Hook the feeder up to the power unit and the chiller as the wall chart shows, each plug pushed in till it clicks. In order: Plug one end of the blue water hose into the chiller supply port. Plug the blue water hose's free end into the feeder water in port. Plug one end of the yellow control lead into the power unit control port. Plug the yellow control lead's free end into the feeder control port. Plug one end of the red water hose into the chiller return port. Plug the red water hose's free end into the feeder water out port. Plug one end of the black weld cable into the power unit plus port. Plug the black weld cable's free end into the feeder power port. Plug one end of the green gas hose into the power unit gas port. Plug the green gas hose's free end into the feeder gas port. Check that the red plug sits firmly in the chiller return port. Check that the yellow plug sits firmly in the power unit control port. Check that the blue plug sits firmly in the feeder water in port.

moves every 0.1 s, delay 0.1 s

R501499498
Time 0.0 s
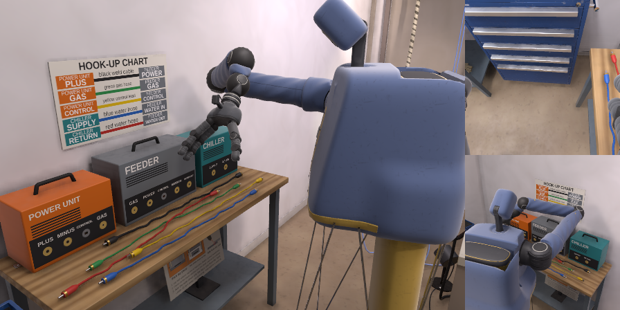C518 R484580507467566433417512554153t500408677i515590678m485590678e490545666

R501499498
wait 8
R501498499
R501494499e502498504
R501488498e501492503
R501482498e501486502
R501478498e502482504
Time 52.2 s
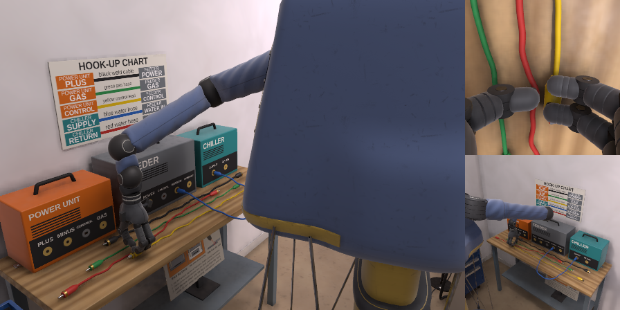C518 R418672527499600498580500440005t500485658i515513659m485512659e484549607

R511502492m500505504
R511504492
R510505492m500505504
R507505494
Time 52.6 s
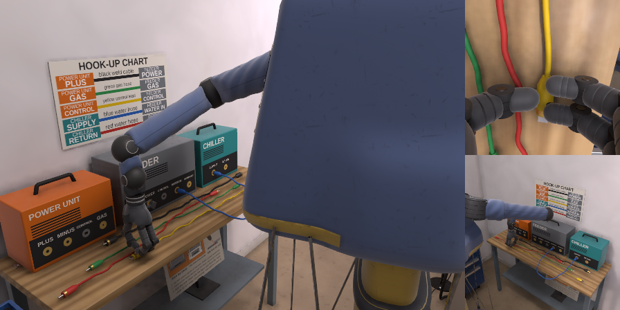C518 R422672524498600498580500440005t500485658i515513660m485512659e484550607

Rt500500501m500502502
Rt500500502m500498499
Rm500497498
Rt500498503i500503502m500499498
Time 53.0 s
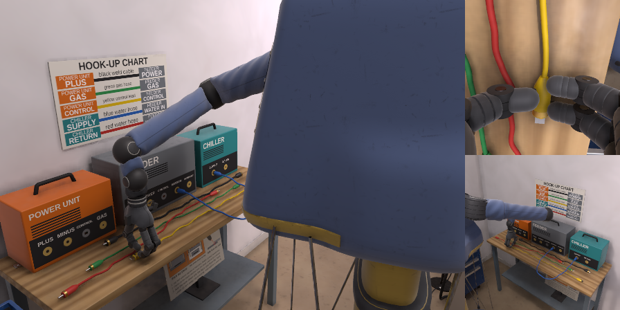C518 R423672523498600499580500440007t500485657i515513659m485516662e484551606

R503504499498500500500
R503504499497500501500m500500499
R503505499497500502500i500501500
R502505499497500503500t500497503i500500499m500499499
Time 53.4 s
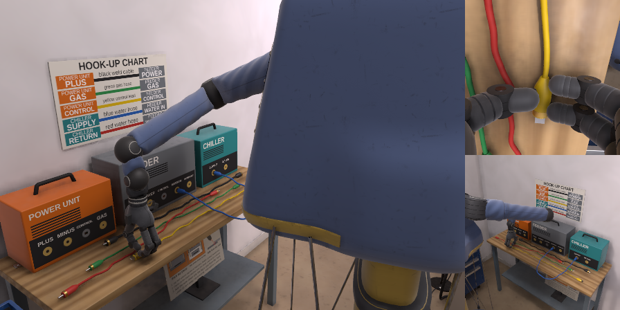C518 R423673523497600496580500440008t500485657i515516661m485516660e486551607

R502505499496500503500t500497504i500499499
hold
R502504499498500501500t500499503
Rm500498500
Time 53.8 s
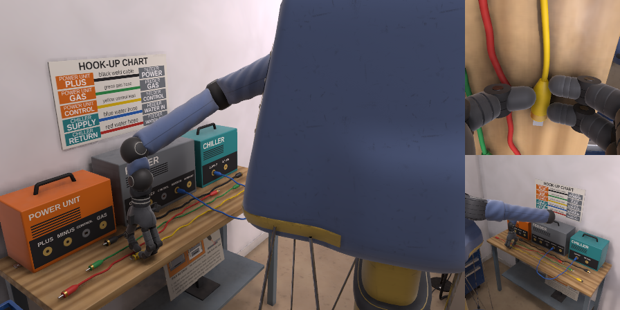C518 R423674523494600492580500440012t500482660i515515660m485516660e490553610

hold
Rt500501500
Rt500502499m500498499
Rt500502498i500496500m500499499
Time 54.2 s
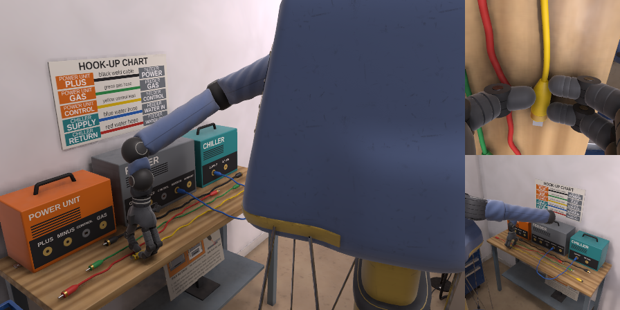C518 R423674523494599492580500440012t500481661i515515660m485516660e491553611

Ri500495500
Rt500505497i500498499m500497499
Rt500510494i500494495m500493496
Rt500514491i500491493m500489494
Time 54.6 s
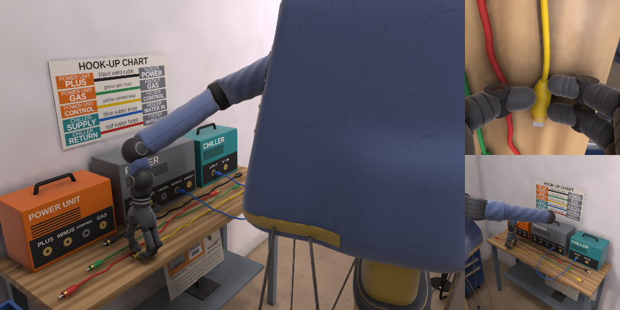C518 R424674523494599492580500440011t500482660i515514661m485516660e491553611

Rt500512494i500492495m500491496
R500497499
R499490499500501500500
R497482498500502500500m500490495
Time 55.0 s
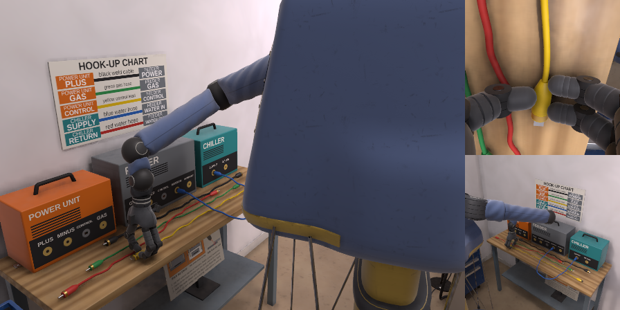C518 R423674523494599492580500440011t500482660i515515661m485516660e491553611

R496480498499507501500
R497482498499513502500
R496484498499517503500
R495484498499518504500t500512493i500491494
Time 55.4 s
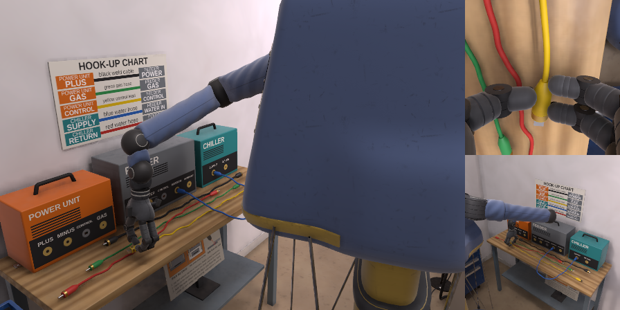C518 R422667523491599491571501430011t500482660i515515661m485516661e492551612

R494485498499518505500t500513492i500489493m500488494
R493486497499517506500t500514491m500487493
R492487497499518506500t500515491i500488492e506500504
R492488497498518506500e504499502
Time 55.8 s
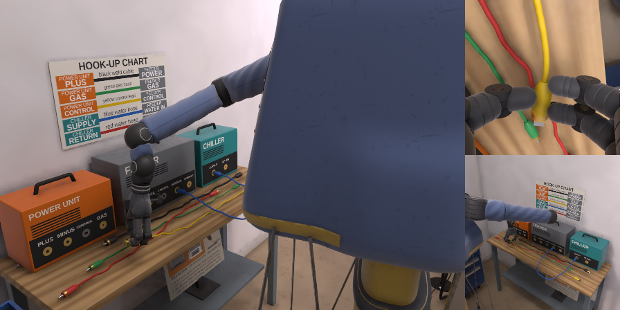C518 R419661522481598493551504414011t500482660i515515661m485516660e495551614

R490487497497518505500t500514492i500489493m500488494
R488488497496517503500t500515491i500488492m500487493
R487489496495517502500
R486490496495518502500
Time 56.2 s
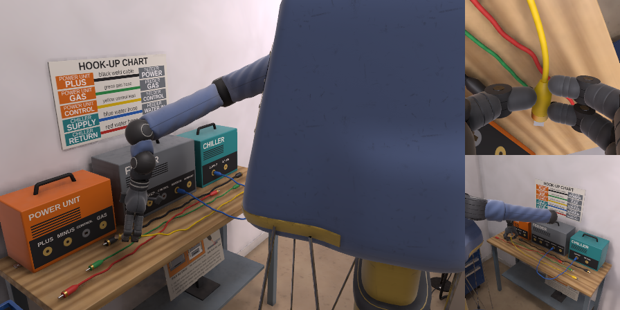C518 R414656522474596495527502404011t500483660i515515661m485516660e495550614

R486491496495518501500
R486491496495518501500
R486492496495518502500
R485492497495518502500t500513492i500489493m500488494
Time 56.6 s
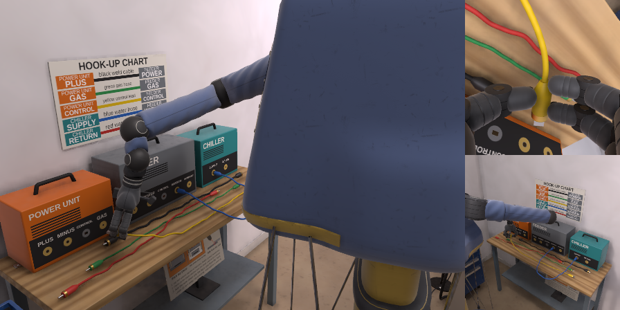C518 R408653520471596495501495400011t500482660i515515661m485516660e494552613

R484493497495517502500
R484494496495518502500t500511494i500491494m500490495
R484495496495518501500e493502495
R484495496494517500500i500490494
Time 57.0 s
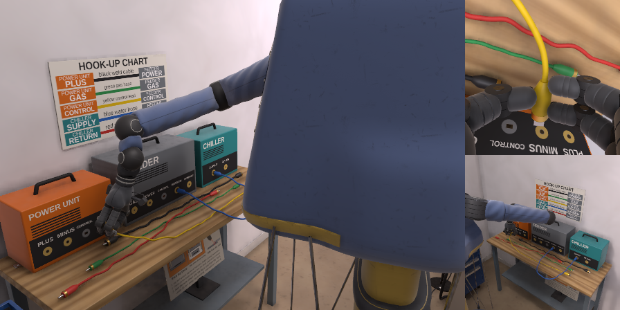C518 R400651520467594496475487404011t500482660i515515661m485516660e492554611

R484495496494517500500i500491494
R484496496494517500500
R483496496495518500500
R484496495496518501500
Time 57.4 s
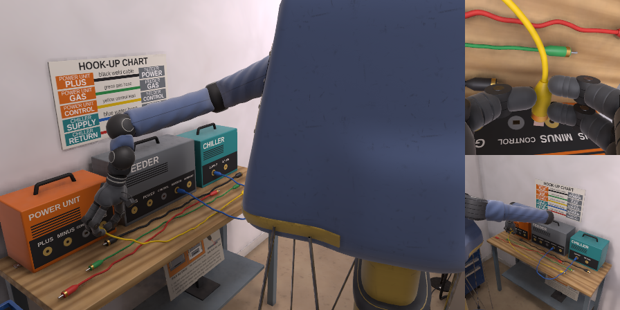C518 R393650518467594495452479415011t500482660i515515661m485516660e488555608

R486496496497516502500i500490494
R488497496498513502500
R491497497499510502500
R495498497500507501500t500510494
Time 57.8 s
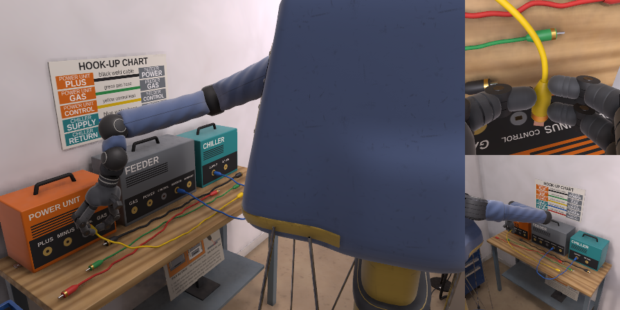C518 R387649517464593499435474428011t500482660i515515661m485516660e484557604

R498498499
hold
hold
hold
R504505502
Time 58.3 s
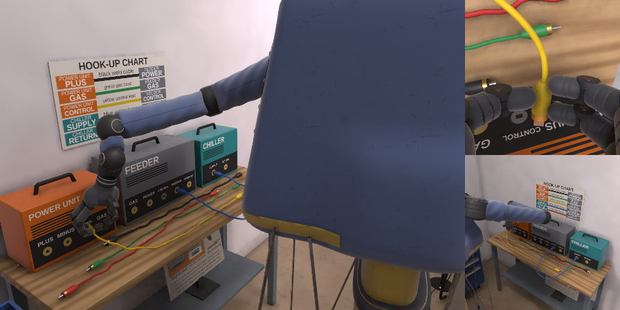C518 R386649517464593501432474431011t500482660i515515661m485516660e483557603

R507512507500500499500
R507515510502497495500e503500502
R505513510503494491500e491493496
R502513509505493489500t500511494i500490493e479484491
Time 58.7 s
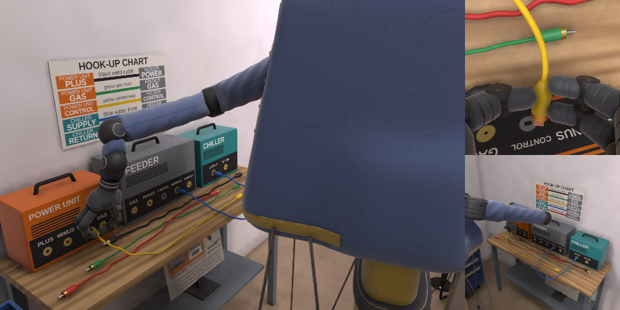C518 R388654521468595501433478429011t500482660i515515661m485516660e484558603

R501514510506492488500t500512493i500489492m500488494e472477488
R497512510506492487500t500514492i500487491m500487493e467471484
R495510512506492487500e466470481
R493507510505493488500e467472479
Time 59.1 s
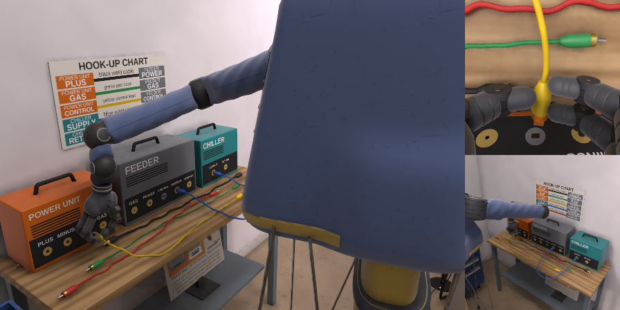C518 R388660526484599506440495421011t500482660i515514660m485516660e474550599

R492505508505495491500e471476479
R491503507503497494500e479482484
R492502507e488488491
R495501504t500513493i500488492m500488494e495494497
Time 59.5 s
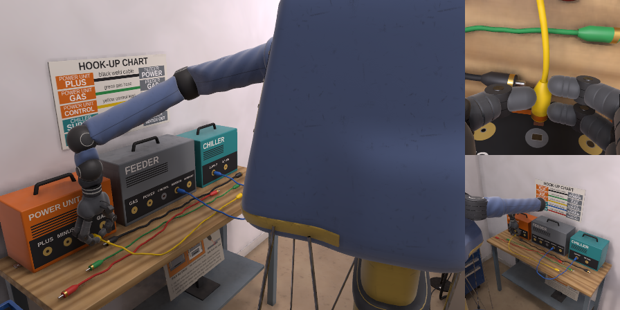C518 R385663530495599510445506417011t500482660i515514660m485516660e463539591

Rt500512494i500489493m500489495
Rt500510494i500490493m500490495
R500498499
R499498499
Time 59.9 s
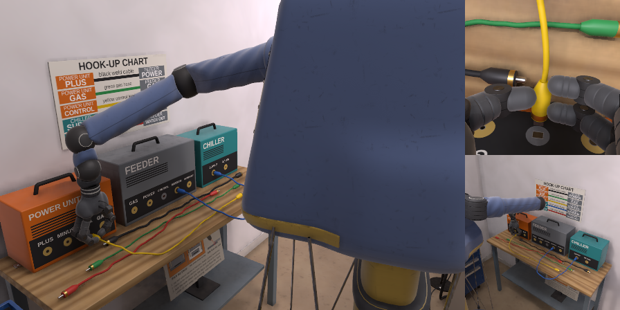C518 R384663531495599510445506417011t500482660i515514660m485516660e461537591

R496497501499500501500
R493496503498500501500
R494497504498500501500
R496498502
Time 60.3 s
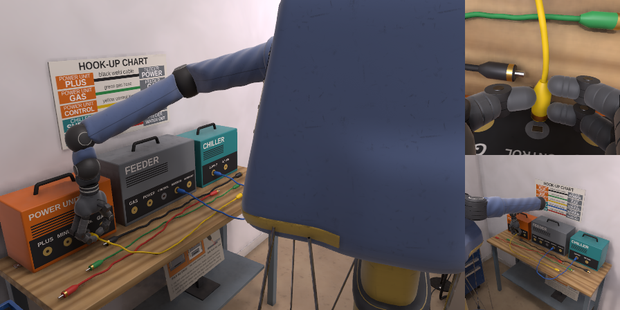C518 R382662532494600508445504417011t500482660i515514660m485516660e462537591

R496499502
R495499502
hold
R499498500t500511494
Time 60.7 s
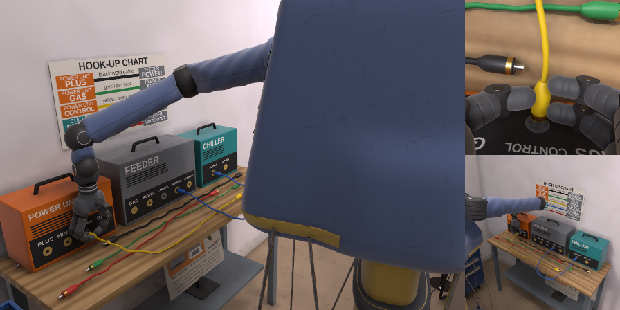C518 R380663533494600508445503417011t500482660i515514660m485516660e462537591

Rt500513493i500489492m500489494
Rt500514493i500488492m500488494
R499499500t500515491i500487491m500487493
R497499501
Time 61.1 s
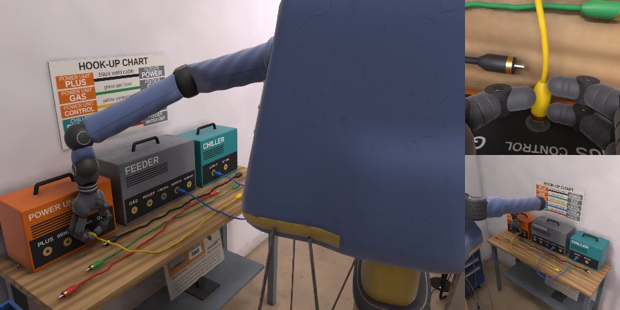C518 R380663533494600508445503417011t500482660i515514660m485516660e462537591

R496499503
R495499504500501499500
R494498504
R493498504
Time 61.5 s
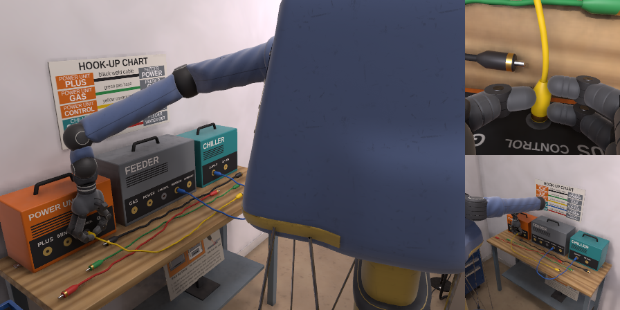C518 R379663534495600508444504417011t500482660i515514660m485516660e462537591

R492498506
R492499506
R492498506t500516490i500489494m500488494
R500499499
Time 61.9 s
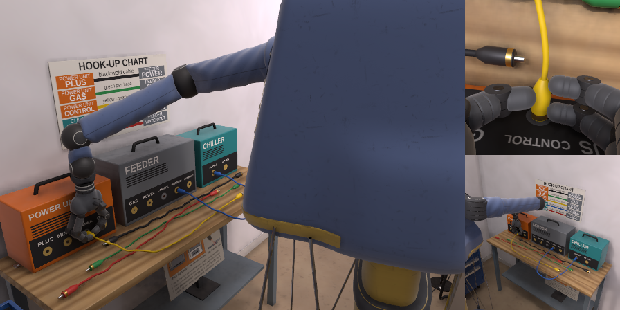C518 R378663535495600508444504417011t500482660i515515660m485516660e461537590

R502498498
hold
hold
hold
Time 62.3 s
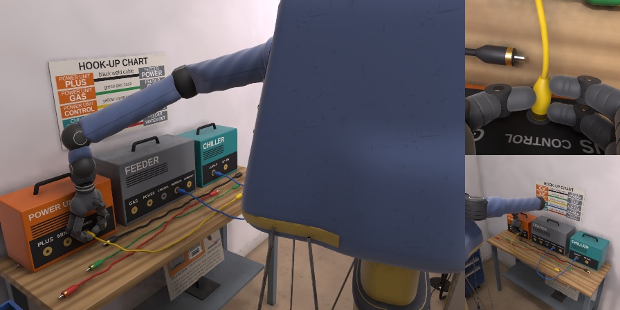C518 R378663535495600508444504417011t500482660i515515661m485516660e461537590

hold
R502498498
R503498498
R503498497
R503498497
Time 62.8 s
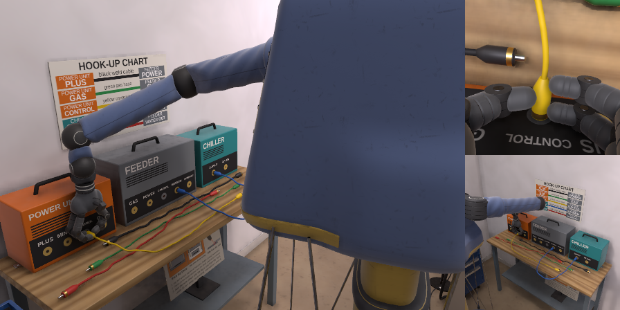C518 R378663535495600508444504417011t500482660i515515661m485516660e461537591

hold
hold
hold
hold
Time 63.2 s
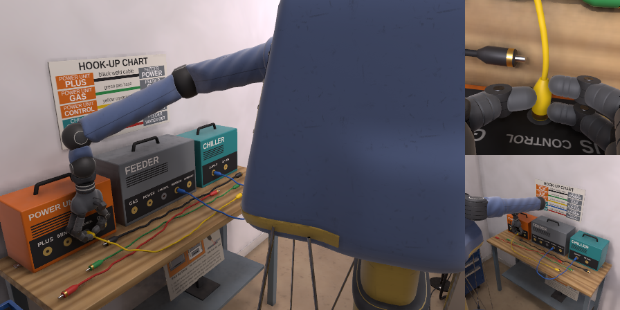C518 R378663535495600508444504417011t500483660i515515661m485516661e461537591

hold
hold
hold
R501498499
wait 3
Rt500514491i500489493
Rt500506496i500495497m500494497
Rt500499500i500501500m500500501
Rt500498500i500502500m500502500
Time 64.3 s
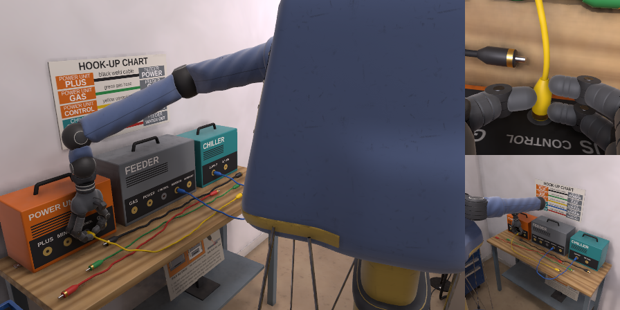C518 R378663535495600508444504417011t500483660i515515661m485516661e461537591

Rt500497500i500503500m500503500
Rt500496500i500504500m500505500
Rt500492500i500508500m500508500
Rt500494499i500507499m500506499
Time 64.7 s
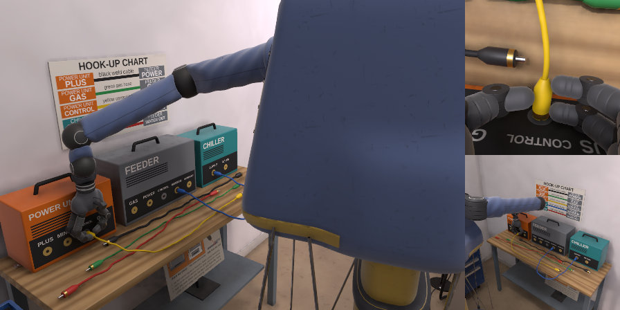C518 R378662535495600508444504417017t500479660i515518661m485519661e461537591

hold
hold
hold
R505493498
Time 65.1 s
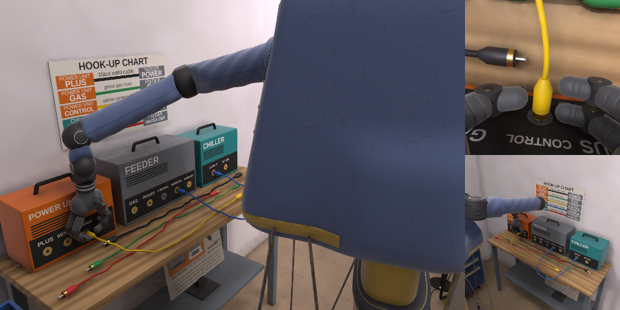C518 R378663535495600508444504417029t500474659i515525660m485525660e461537591

R511485497
R522480502500505503500
R533479510500510506500i500499500
R540483520501513508500
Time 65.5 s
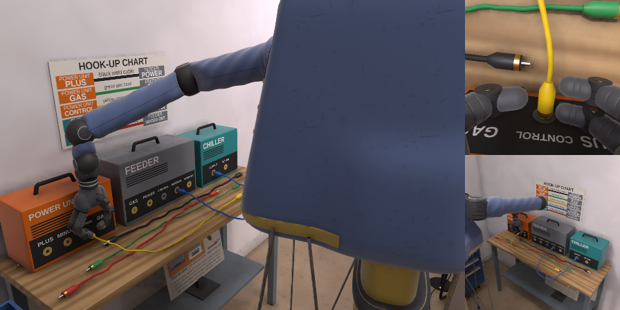C518 R383658535494599508442503419029t500474659i515525660m485525660e465535595

R541488525501514511500e546497540
R541494527500513512500
R539496528500513513500
R540498530499513513500
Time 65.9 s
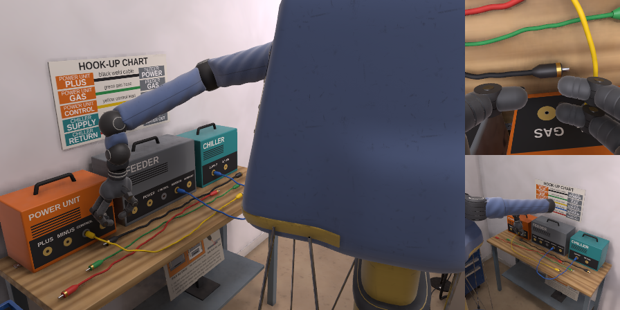C518 R399653545480597511428493431029t500473659i515524660m485525660e484534612

R541499531499513513500
R542500533498513511500e567503531
R542500533498514508500e563500527
R542499533498515505500e558499522
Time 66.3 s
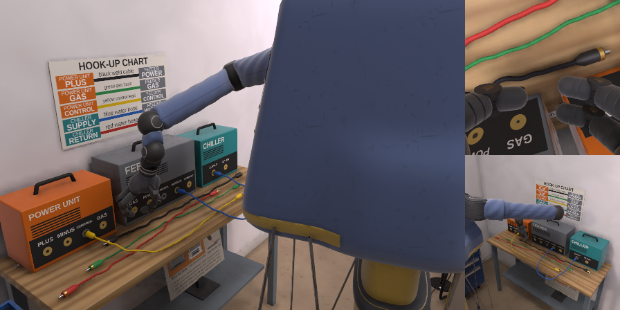C518 R415653559466593515419479446029t500473659i515524660m485525660e510536626

R542499533498515503500e553496518
R542499533498515501500e550493516
R542499534498515501500e550493513
R542499534498515501500e550492511
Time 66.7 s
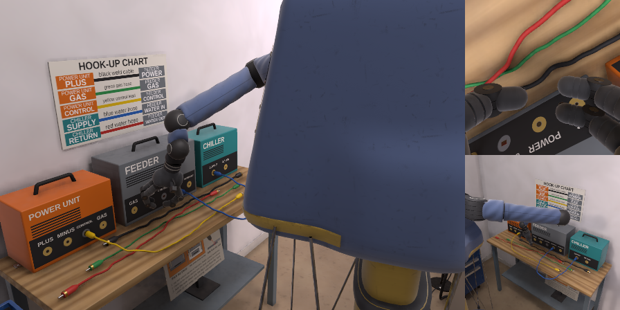C518 R433653573464591520410473465029t500473659i515524660m485525660e532534633

R542499534498516501500
R542498534498516500500
R542499534498515500500
R542499533499515500500
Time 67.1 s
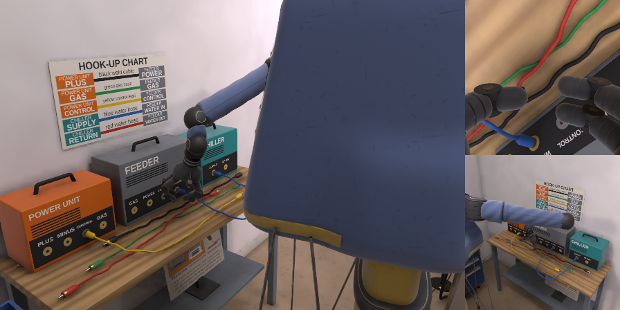C518 R450653588468592524405471487029t500473659i515524660m485525660e552531637

R541498533499516498500e535488501
R539498532500517495500
R535498530500517492500
R532499527501517490500
